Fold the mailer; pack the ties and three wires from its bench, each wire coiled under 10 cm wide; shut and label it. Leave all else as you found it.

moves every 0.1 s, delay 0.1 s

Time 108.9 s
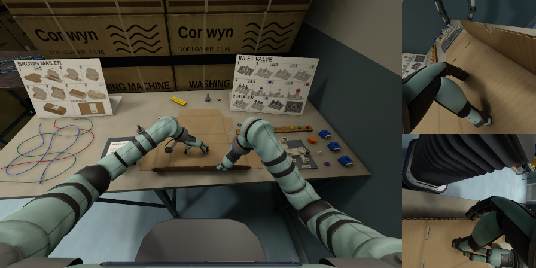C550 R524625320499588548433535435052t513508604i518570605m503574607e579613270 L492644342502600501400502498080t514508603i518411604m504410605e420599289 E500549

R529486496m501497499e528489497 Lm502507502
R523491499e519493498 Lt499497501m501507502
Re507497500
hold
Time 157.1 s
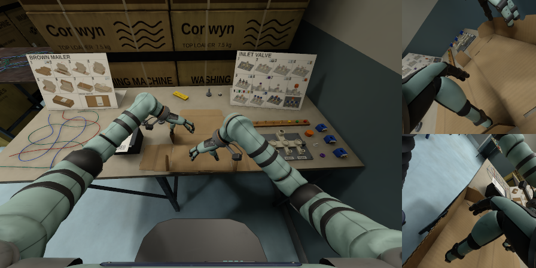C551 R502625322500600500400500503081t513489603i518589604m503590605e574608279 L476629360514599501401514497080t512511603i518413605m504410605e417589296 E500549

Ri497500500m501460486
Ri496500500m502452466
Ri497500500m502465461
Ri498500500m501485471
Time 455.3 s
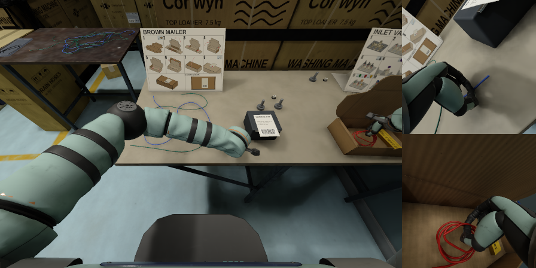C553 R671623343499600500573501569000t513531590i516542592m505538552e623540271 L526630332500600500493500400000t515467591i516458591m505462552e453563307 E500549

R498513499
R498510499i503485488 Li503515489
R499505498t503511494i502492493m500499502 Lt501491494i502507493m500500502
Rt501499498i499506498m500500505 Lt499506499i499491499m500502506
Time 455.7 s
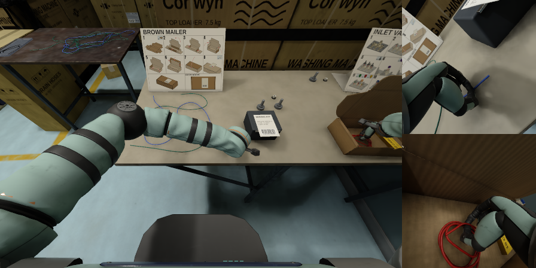C553 R672629343500600500573500568000t513531590i516542592m505538552e622545273 L526630332500600500493500400000t515467591i516458591m505462552e453563307 E500549

Rt501490500i498514500m500497507 Lt499516500i498484500m500502507
Rt501488501i498516500m500499507 Lt499519501i498480501m500501507
Rt501489502i498514501 Lt499514501i498485501
Rt500495500i499506500m500501503 Lm500499503
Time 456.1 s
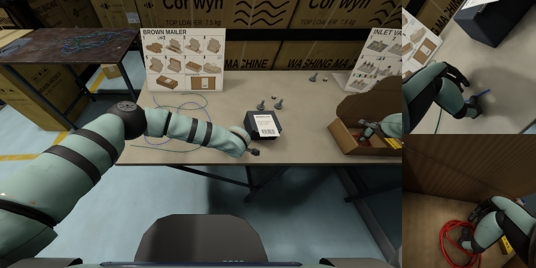C553 R672629343500600500573500568011t514523590i514556591m505536560e622546273 L526630332500600500493500400017t514482591i514441592m505464560e453563307 E500549

Ri500501500
R498496499 L499497499
R498488498 L499489499
R498479498 L499479499
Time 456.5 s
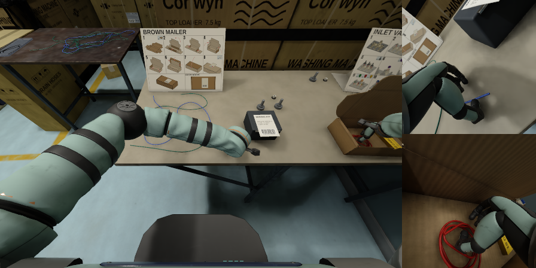C553 R672629343500600500573500569016t514520590i514559591m505537562e622546273 L526629332500600500493500400023t513485591i513436591m505463562e453563307 E500549

R498470498e502482496 L499471498
R496465497 L496468498
R491461492 L482473497500498500500
R487459485 L467480495500496500500
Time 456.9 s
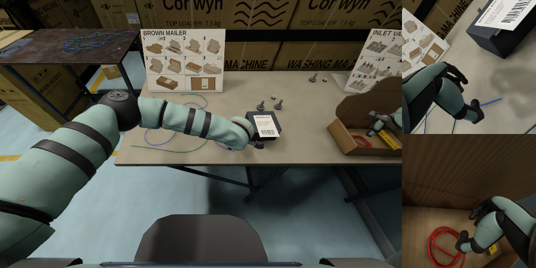C553 R671617342500600500573500569016t514520590i514559591m505537562e623538270 L525618332500600500493500400023t513485591i513436591m505463562e451556309 E500549

R484457483 L460482493500495500500
R484459483 L461484493500496500500
R490474489 L476490496
R496491495 L492497498499499501500
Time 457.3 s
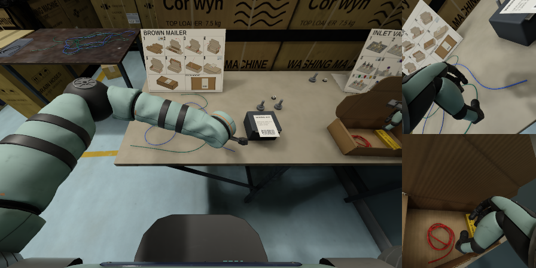C553 R666600336500600501573499569016t514520590i514559591m505537562e627526256 L510611330501600501499501400023t513485591i513436591m505463562e438550311 E500549

L499499500
hold
hold
Lt500501503i500498505m500500504
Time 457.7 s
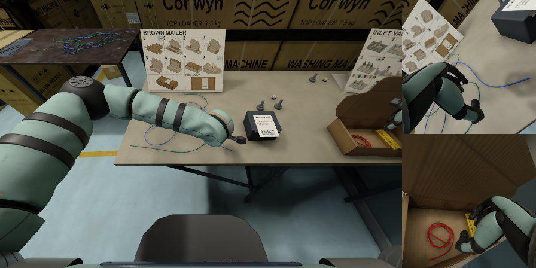C553 R665600336500600500573500569016t514520590i514559591m505537562e626526254 L509611330500600500500500400023t513485591i513436591m505463562e436549311 E500549

Lt501507510i500490511m499496519
Lt501517513i502481513m498476537
Lt500522509i503479507m498456537
Lt501518504i504487502m499456524
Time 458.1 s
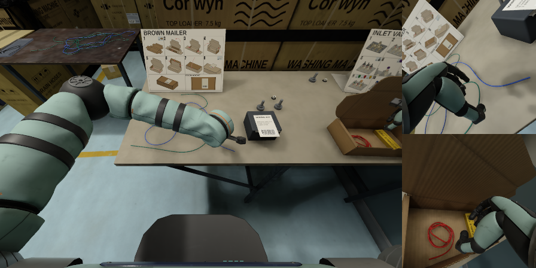C553 R665599336500600500573500569016t514520590i514559591m505537562e627525255 L509611330500600500500500400047t514496602i514420604m504454591e436549311 E500549

L499499499t499509500i503494499m500471508
Lt499504500m500483501
Li501500500
Lm500495499
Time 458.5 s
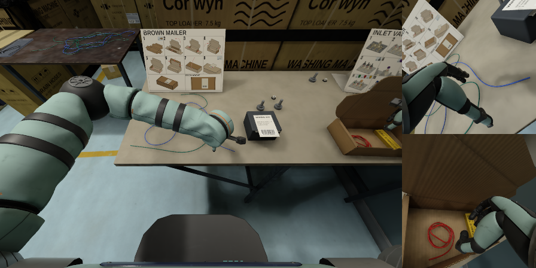C553 R665599336500600500573500569016t514520590i514559591m505537562e627526254 L509611330500600500500500400080t513510603i517413605m503413606e436549311 E500549

hold
Rt501499504i499503505m500500504
Rt501491511i500513512m499503518
Rt500480514i501523513m498521536
Rt501474510i502523508m499541538
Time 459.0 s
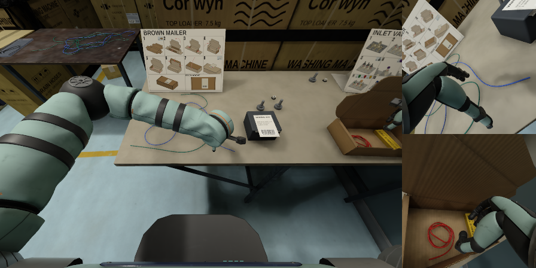C553 R665599336500600500573500569020t514518594i513563597m505536568e627526255 L509611330500600500500500400080t513510603i518413605m503411605e436549311 E500549

Rt499479503m499549525
Rt498489499i503507499
Rt498494498i503503499m500518500
Rt499497499
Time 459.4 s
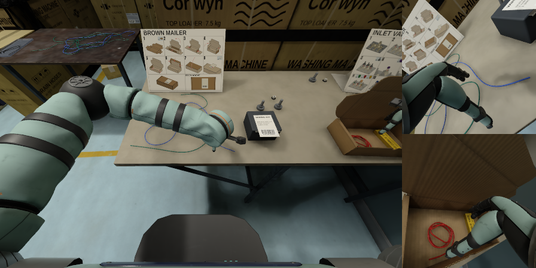C553 R665599336500600500573500569080t514492604i516587605m503583606e627526255 L509611330500600500500500400080t513510603i518412605m503411605e436549311 E500549

Ri501503499
Rm500501500
hold
hold
R467491493500498500500t500504501i500499500m500499500 L499500502500501494500t499498501i500501500m500502500
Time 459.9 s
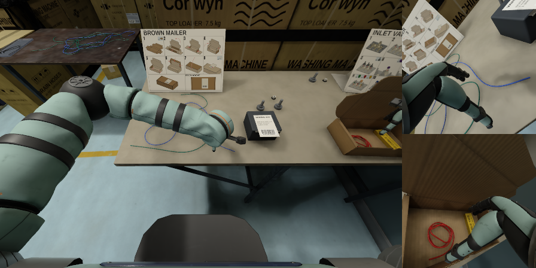C553 R665599336500600500573500569081t513489603i518587605m503589605e627526255 L509611330500600500500500400080t513510603i518412605m503411605e436549311 E500549

R437485488500493500500t500512501i500494500m500493500 L498501505500503489500t499492501i500507500m500507500
R437484487500486500500t500517501i500489500m500488500 L497502504501504487500t500487501i500511500m500513500
R448488489500479500500t500514501m500488500 L497502504501505487500t500488500m500513500
R451492492500474501500t500513500i500490499m500488500 L498502506500505487500t500489499i500510499m500512500
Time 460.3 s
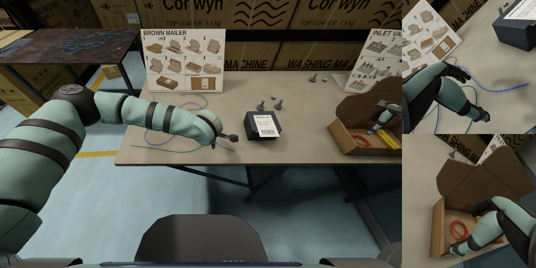C553 R644595332501600500562499579065t513502604i518578606m503581605e628524245 L509612332515599500495500400067t513500605i518422605m503420605e429554310 E500549

R450494494499471501500t500512500i500488500m500488500 L500502506500504487500t500489500i500511500m500512500
R451496495499472501500t500511500i500487500m500488500 L500503506500504487500i500507500m500503500e480512494
R453497496500474501500t500511500i500487500m500488500 L498503505500504487500t500497500i500502500m500501500
R451498496500473501500t500499500i500499500m500497500 L497502505500504487500t500497500i500502500m500503500
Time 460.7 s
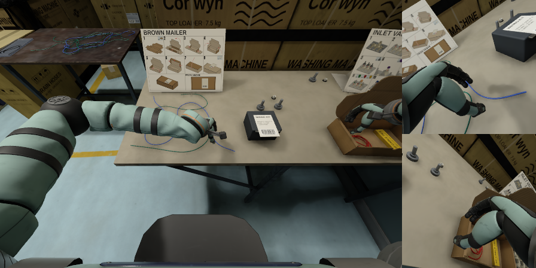C553 R623593330501600500525500597038t513515605i518565605m503567605e629523238 L510614335533594498489502401045t513489604i518432605m503430605e420559308 E500549

R447498496500470501500t500507498i500495499m500498499 L498502505500504486500t501490499i500507500m500505500
R445498497500469501500t499500500i500498500m500498500 L499504505500505486500t500499500i500502500m500502500
R446498497500470500500t500503500i500496500m500495500 L499504505500505487500t500496500i500503500m500502500
R450499497500472500500t500501501 L499505504500504487500t500504500i500498500
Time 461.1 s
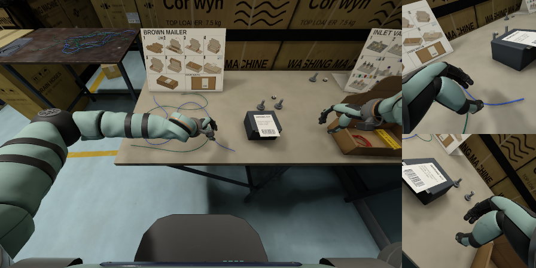C553 R601592329501600500482500598029t513519604i518559605m503562605e629523240 L511615337551586494482504402037t513484604i518436605m503433605e412565304 E500549

R453499497499474501500t500503500i500498500m500499500e496495522 L499505504500504487500
R450498497499473501500t501515497i500491498m500496499e494493526 L499505504500504487500t500503500
R447499498500471501500t500503499i500498500m500499500 L500506502501504487500
R446501499500470501500t500498500i500501500m500499500 L500507501500504487500
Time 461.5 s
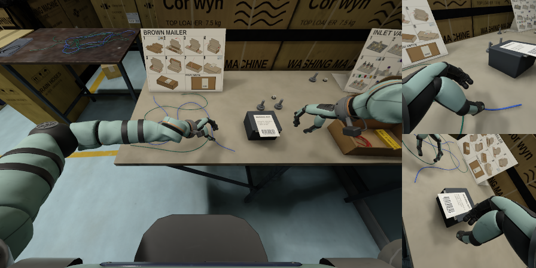C553 R580592328501600500444501583017t513527603i518554604m503558605e627521249 L511617339566575491477508403040t513487604i518434605m503434605e408572299 E500549

R446502501500470501500 L500507501500504487500
R450504503500472501500t500495501 L502512500500503489500
R454505505500474500500 L504516498500502491500
R452507506500473500500 L502513498
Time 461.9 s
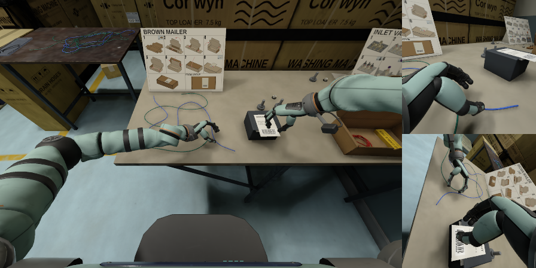C553 R558594329500600500415501552023t513522604i518557605m503558605e622520265 L513622340577562487473512404040t513487604i518434605m503434605e407580295 E500549

R450509506500471501500e475513546 L500509499
R454511506500472501500e473517543 L499507499
R458514507501475500500e471520540 L499506499
R460522508501474501500e467528539 L500503499
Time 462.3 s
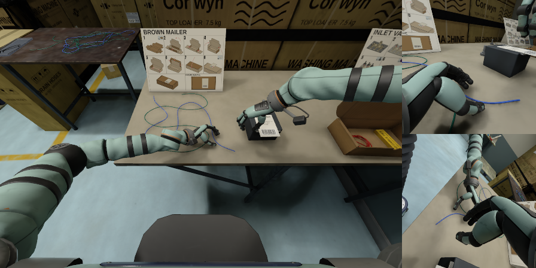C553 R538599332501600499401501512024t513521604i518557605m503558605e611526284 L513627339578560486473513404040t513487604i518434605m503434605e408585292 E500549

R463526508500474501500
R477518504500484500500 Lt499500500
R493506501501494500500
hold
